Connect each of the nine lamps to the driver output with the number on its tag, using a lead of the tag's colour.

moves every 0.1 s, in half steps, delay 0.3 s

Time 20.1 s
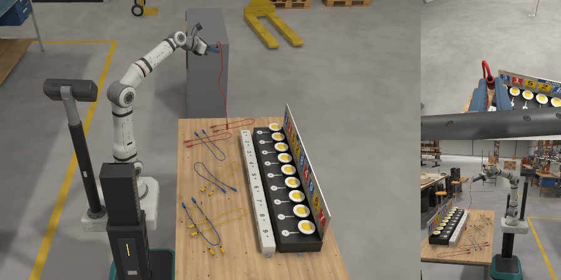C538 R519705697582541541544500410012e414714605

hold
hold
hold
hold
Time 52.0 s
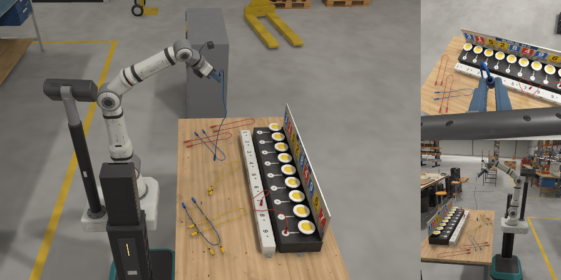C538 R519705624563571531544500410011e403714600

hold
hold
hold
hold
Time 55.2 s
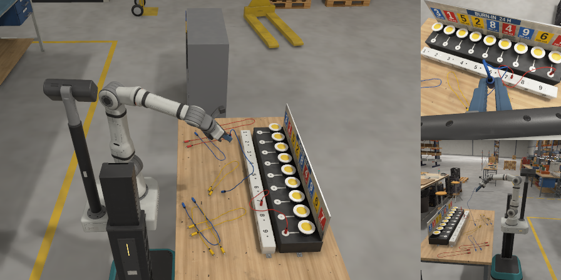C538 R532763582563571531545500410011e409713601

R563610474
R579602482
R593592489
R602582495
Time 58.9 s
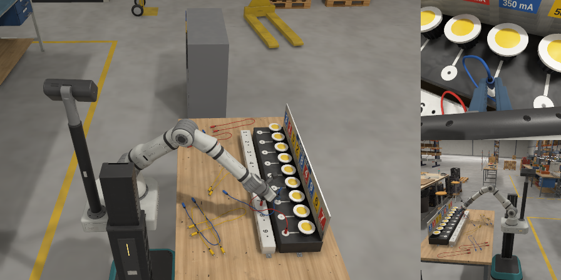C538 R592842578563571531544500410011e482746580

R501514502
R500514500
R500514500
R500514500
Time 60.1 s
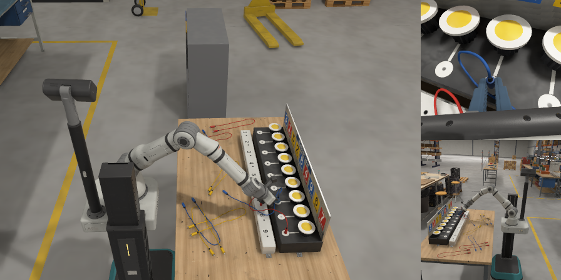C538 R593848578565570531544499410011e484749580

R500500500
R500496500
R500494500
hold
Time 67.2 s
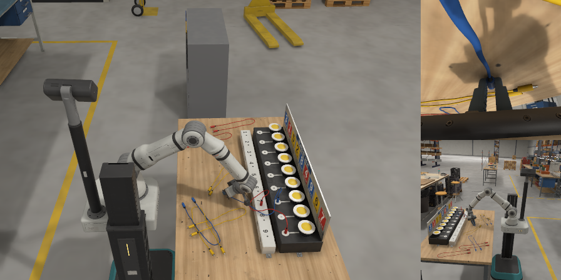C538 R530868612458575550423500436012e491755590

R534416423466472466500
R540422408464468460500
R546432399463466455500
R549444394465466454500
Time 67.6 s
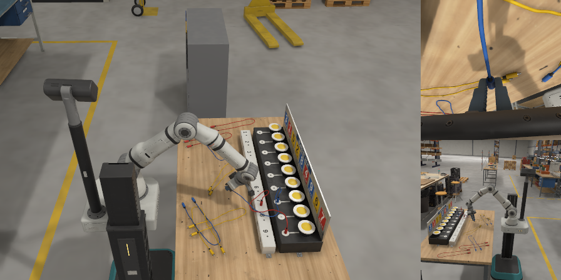C538 R534851603464586536430501429012e483745591

R551454390466466450500
R552464387471466446500
R553472388476464446500
R554480390478466446500
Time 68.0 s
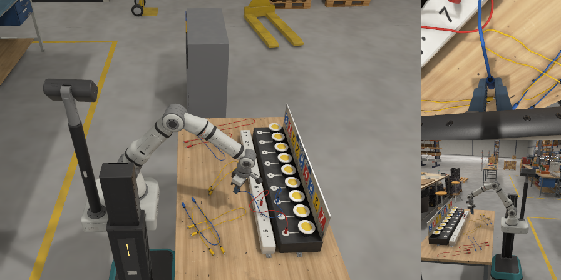C538 R544838582489599507449500414012e471734591

R555488397482468448500
R550494408486470450500
R541500423490476457500
R534506439493482468500
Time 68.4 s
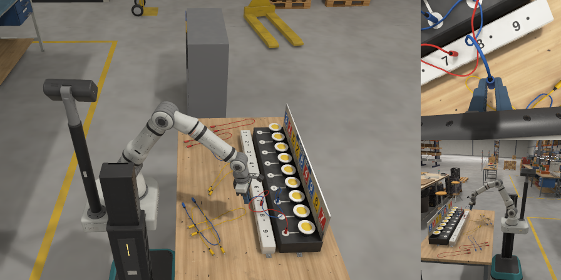C538 R556832557531595493474501403012e460728585

R526508452495486474500
R523508462497488477500
R519510465497488480500
R520512467498488481500
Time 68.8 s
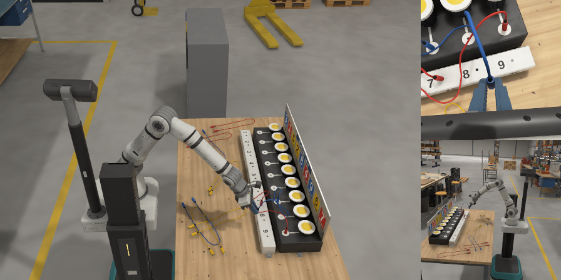C538 R563832545553585494488500401012e460729580

R522514470500488480500
R524518469500488480500
R525524470500488480500
R526530472500488480500
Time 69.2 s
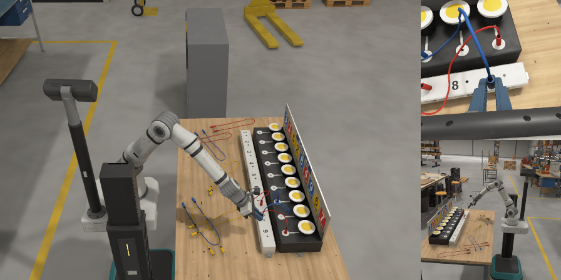C538 R567834537565576497496500400012e462732574

R526538478
R523542484
R515528493499500498500
hold
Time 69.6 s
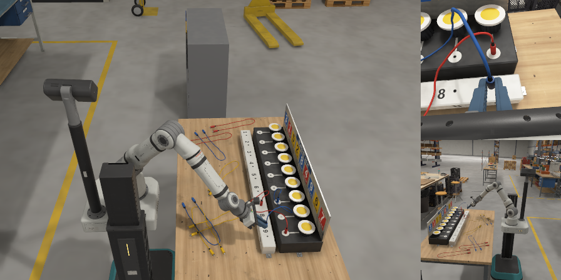C538 R572840531575567503504500400012e467738567

hold
hold
R501500502
R501504502
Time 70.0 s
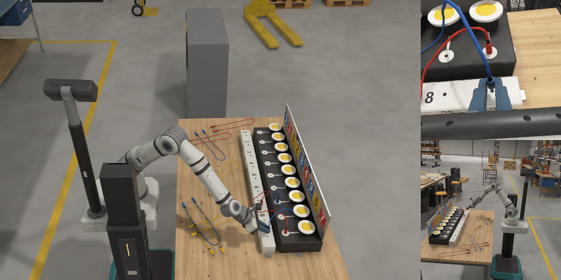C538 R574845530575566503504500400012e471743564

R500514500
R500526500
R500526500
R501518502
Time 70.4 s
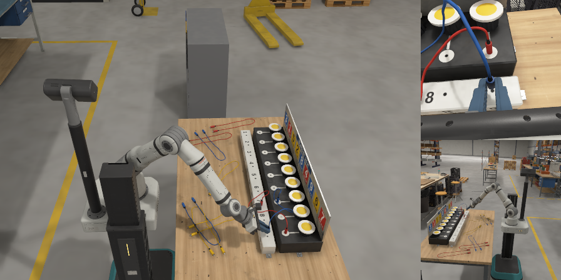C538 R575845530575566503504500400012e471743564

R501514502
R500516500
R500520500
R500526500
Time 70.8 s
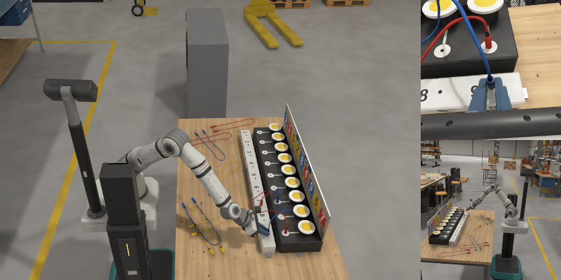C538 R575850530575566503504500400012e473745562

R500530500
R500534500501500502500
R500530500
R501528502
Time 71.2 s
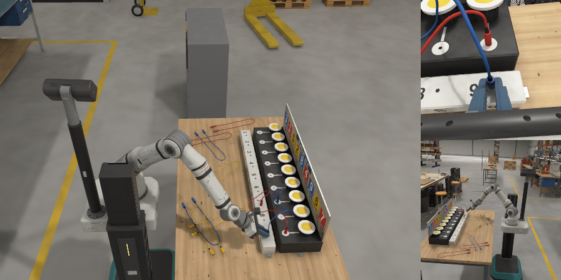C538 R575853530576565503504500400012e474747562

R501518502
R501506502
R500500500
R500496500
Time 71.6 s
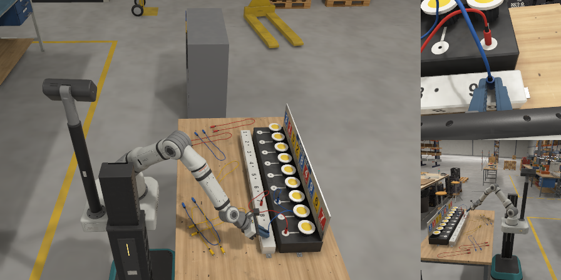C538 R575853530577563503504500400012e475747561

R500494500
hold
hold
R498498501500500500500
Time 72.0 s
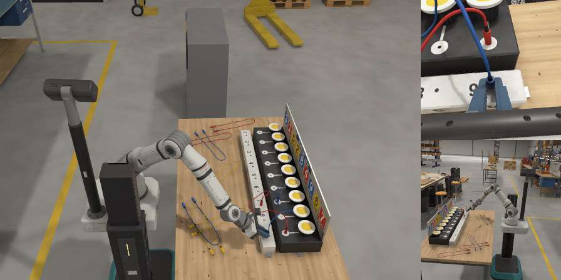C538 R575853530576565503504500400012e474747562

hold
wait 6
R500500500500500500510
R500500500500500500506
hold
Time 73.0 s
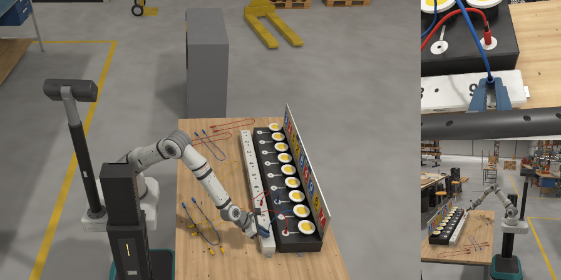C538 R575853530575566503504500400012e474747562

R498500501
R498500501500500500514
R494494499
R487486500
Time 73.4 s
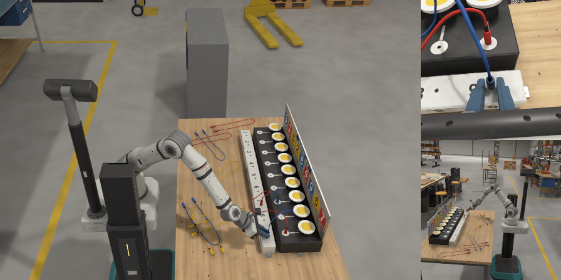C538 R575853530575566503504500400018e474747562

R474472500
R464460500
R456444509500496500500
R448430525500490503500
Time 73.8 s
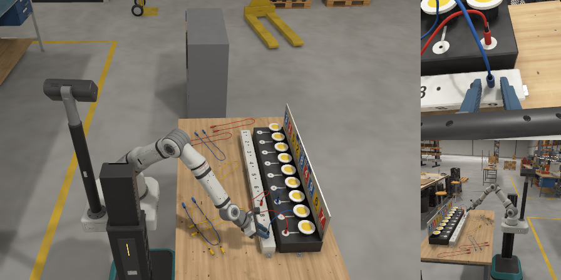C538 R573851530575566503504500400032e473745562

R439428552499476508500
R433440580497458515500
R429460601494446522500
R428474613492444529500
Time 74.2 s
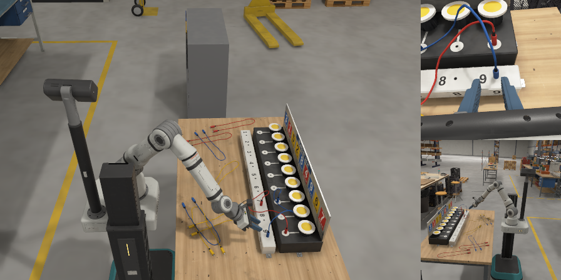C538 R564838533574567507509500400032e464736565

R429486621487446533500
R432496621481448535500
R436506620475452537500
R439510618471456538500
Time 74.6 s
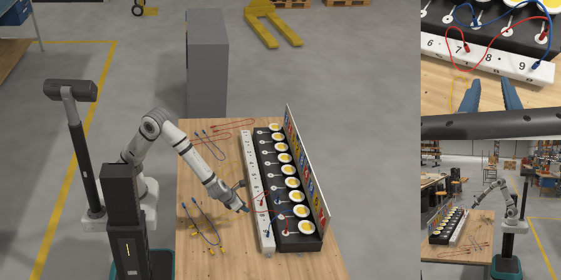C538 R547830557553580528548499412032e451725577

R441516616467460538500
R443520612461464538500
R448526609457468536500
R451530604453470537500
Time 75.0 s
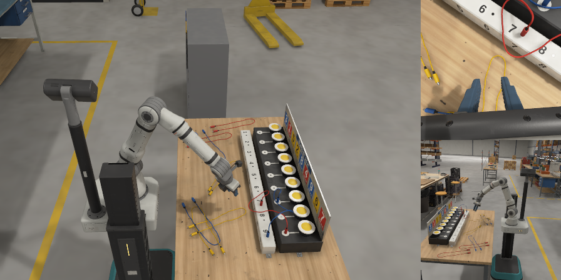C538 R536831578526593525570499429032e448722586

R453534597448474535500
R459536590446478532500
R460542582445482530500
R463546574444484528500
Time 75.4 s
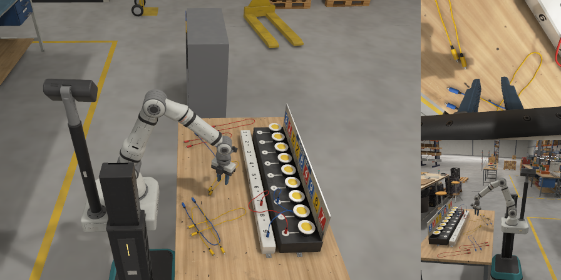C538 R524838603495599491586500449032e452723603

R469550562445488527500
R474552548450490524500
R481552527462492517500
R487550513476496511500
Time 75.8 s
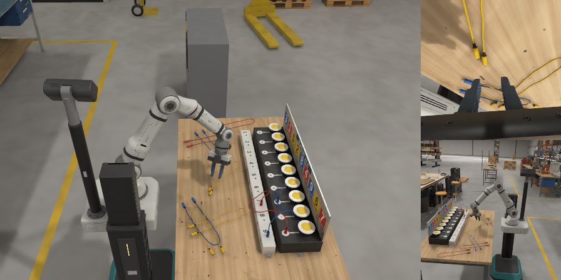C538 R516847619479585451592500460032e465732622

R491536502486498505500
R496518501
hold
hold
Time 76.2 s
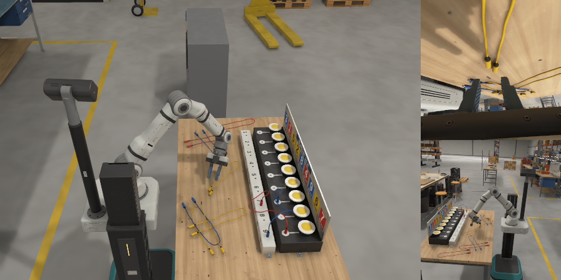C538 R512856623474571435593500463032e473742632

hold
hold
R497512492500502500487
R493524485500504500500
R491530482
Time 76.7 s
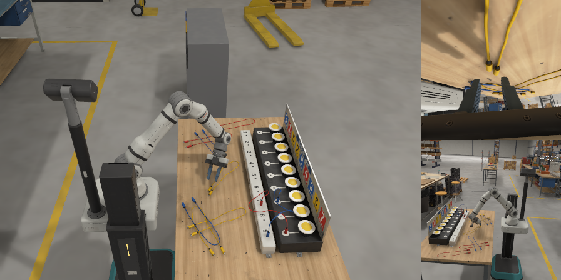C538 R512858623474570434593500464032e474744634

R492526483503504500500
R492522486
R495518486
R494516489
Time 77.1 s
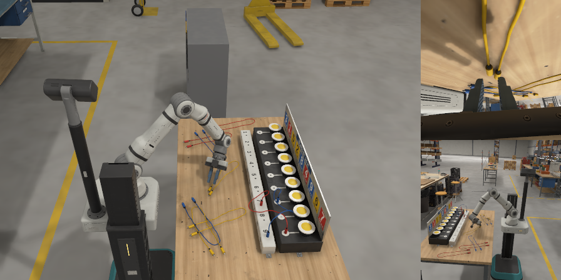C538 R511862620473570434592500462019e477746633

R495512494
R494506499
R492502503
R492500506
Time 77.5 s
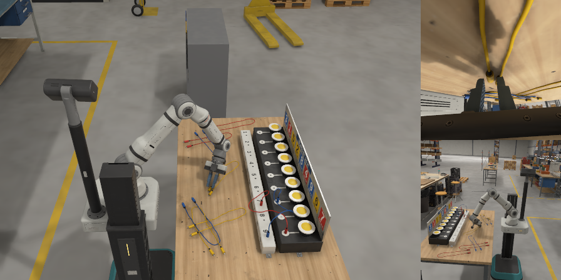C538 R510866617472571435592500460019e478747632

R494502505
R497506502
R500510500
R500508500
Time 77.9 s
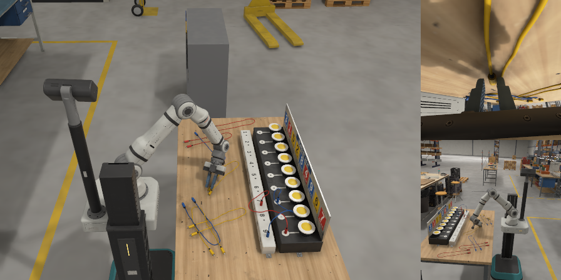C538 R508867618472571435592500461019e478747633

hold
R500506500500500500481
hold
hold
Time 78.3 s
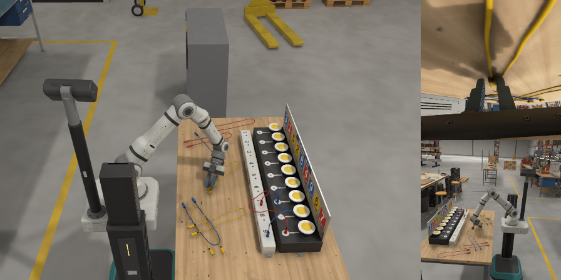C538 R508867618472571435592500460019e478747633

hold
hold
hold
hold
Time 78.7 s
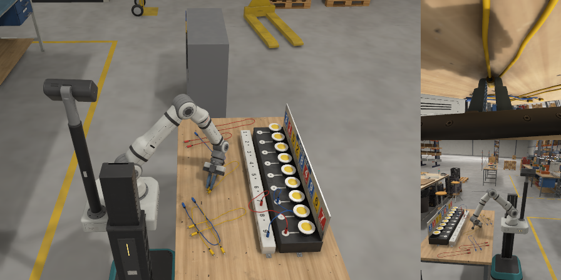C538 R508868618472570435592499461012e478748634

hold
hold
hold
hold
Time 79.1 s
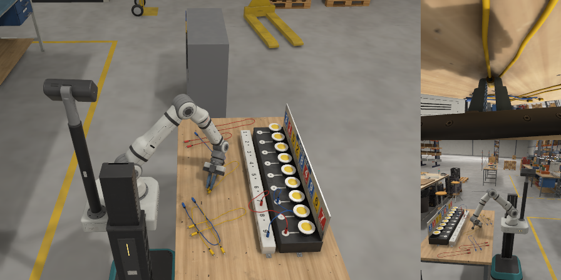C538 R508868618473570434592499461012e478748634

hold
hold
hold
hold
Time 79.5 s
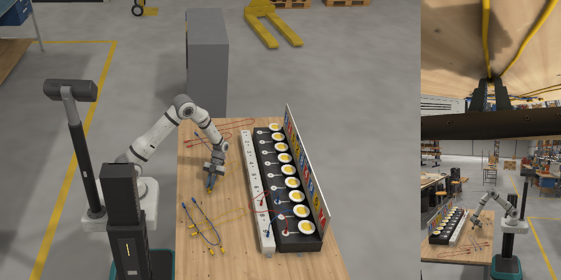C538 R508868618473570434592499461012e478748634

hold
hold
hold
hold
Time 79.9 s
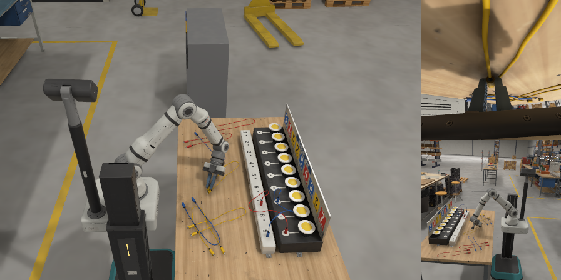C538 R508868618473570434592499461012e478748634

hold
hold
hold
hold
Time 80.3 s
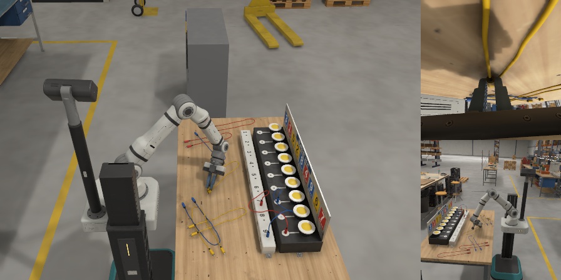C538 R508868618473570434592499461012e478748634

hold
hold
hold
R501474507503502500500
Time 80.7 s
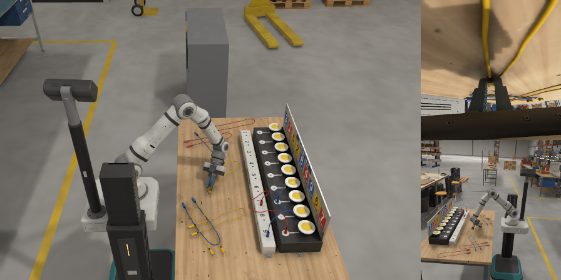C538 R508868618473570434592499461012e478748634

R508442517507506499500
R520418533518516491500
R534414550532526483500
R547418570542534475500
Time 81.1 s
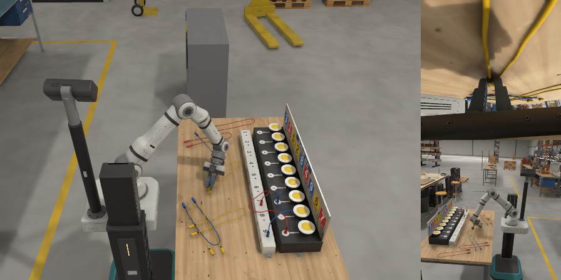C538 R509864619472571436592500460012e475744632

R556426586545538470500
R563438595544540466500
R567448597543540461500
R567460600541540458500
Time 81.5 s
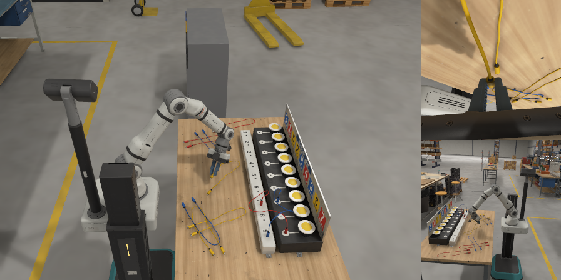C538 R516847631473587460582499443012e466734625

R569466603539540455500
R574474605533540452500
R575482604530540451500
R575490601526540449500
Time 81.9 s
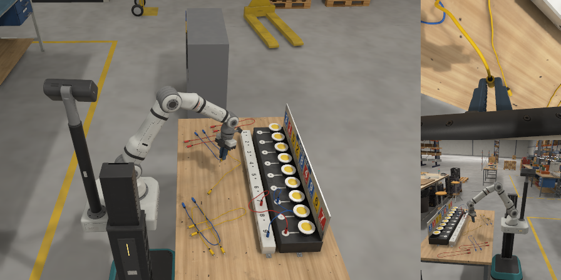C538 R528838648489599490565500424012e461730623

R573496595521538448500
R562504584517532454500
R551510569512526460500
R543512555510522467500
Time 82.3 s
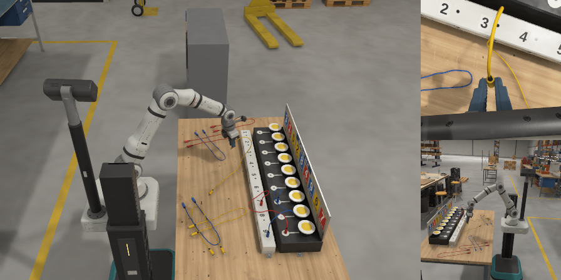C538 R543833669522597509540499409012e458729626

R539514551506520472500
R537520545505518474500
R536524540503516475500
R535528536503516475500
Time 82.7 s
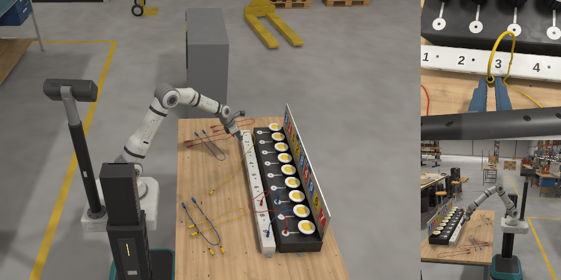C538 R556834685553584510519500402012e460734636

R533532530503514478500
R531540524502508486500
R525544516
R516530508
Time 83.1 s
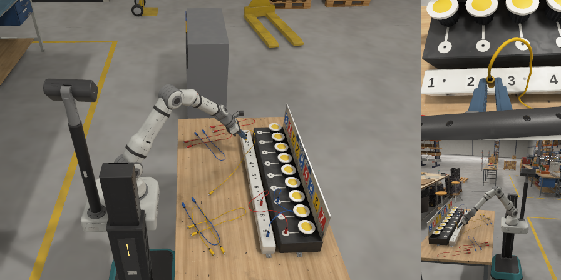C538 R563840693567574504507500400012e465742644

hold
hold
hold
hold
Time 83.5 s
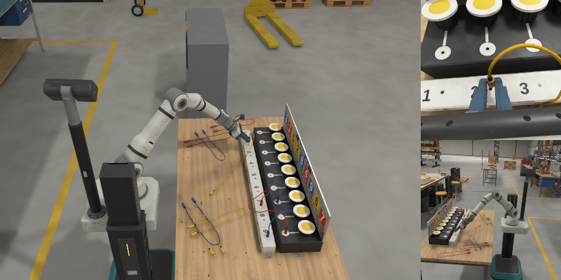C538 R567847696570571503505500400012e468747648

hold
hold
R497506502
R494512505
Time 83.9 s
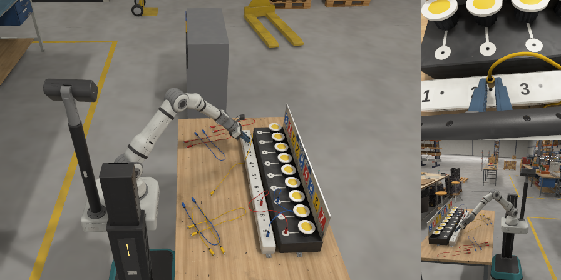C538 R567847696570571503505500400012e469747647

R495514504
R498512501
R500514500
R500516500
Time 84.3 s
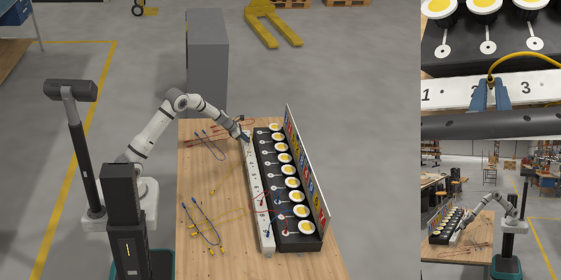C538 R567848696570571503505500400012e469747648

R500520500
R500526500
R500532500
R500536500
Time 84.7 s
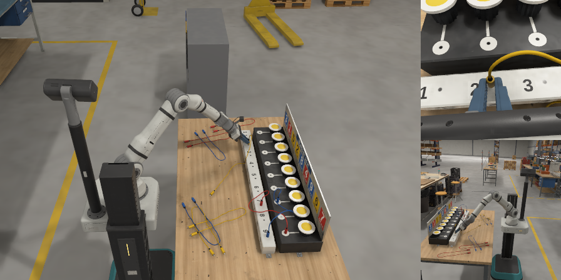C538 R566851697571571503505500400012e469749649

R500530500
R500528500
R500516500
R500504500
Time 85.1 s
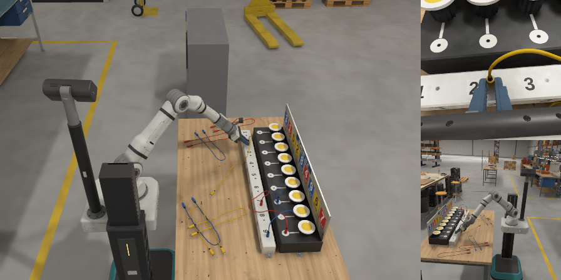C538 R566853697572569503504500400012e470750650

R500498500
R500492500
hold
hold
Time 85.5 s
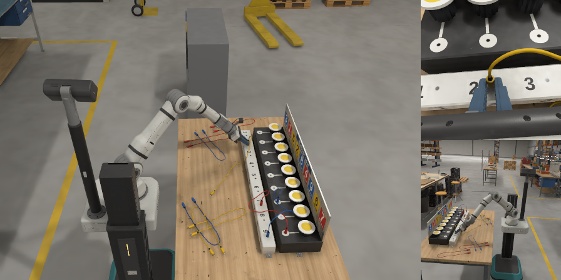C538 R566853697571570503505500400012e470750649

R499498498500500500500
hold
hold
hold
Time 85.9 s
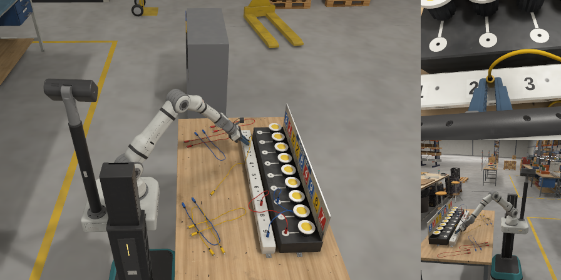C538 R566853697570572503505500400012e470750649

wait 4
R500498500500500500510
R500498500500500500506
hold
hold
R499502498500500500514
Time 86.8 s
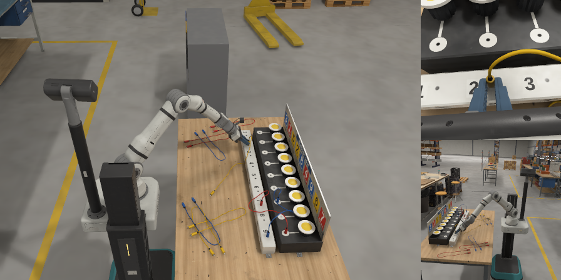C538 R566853697570572503505500400013e470750649

R494494499
R487484500
R476468501
R466458498
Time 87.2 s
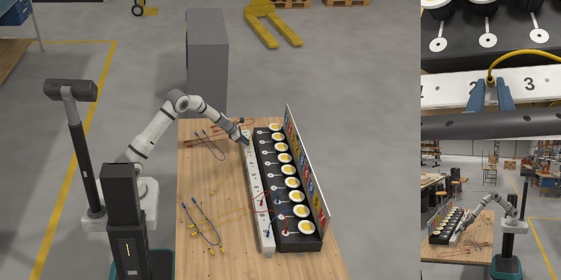C538 R566852697570572503505500400025e470749649

R461442492
R457430480499498506500
R458434469500492513500
R462450461499488521500
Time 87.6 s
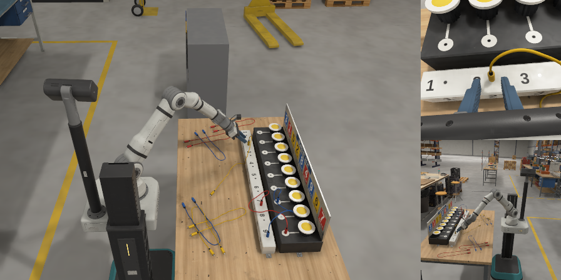C538 R560844696570571503505500400032e464742646

R467468457497486525500
R470476458495486526500
R469482453494484528500
R467486447493482531500
